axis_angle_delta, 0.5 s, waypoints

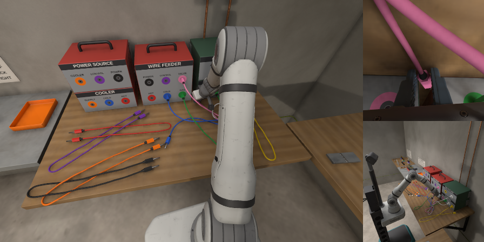R 689 -143 19, 55 8 -83, -15 99 0, 20. Base. Head -15 47. Camera 1 130 624, 66 -17 -73, -25 -97 0

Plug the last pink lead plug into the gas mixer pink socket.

position: -1.0 0.1 0.4; gripper: 0.0
base: 0.0 0.0 0.0
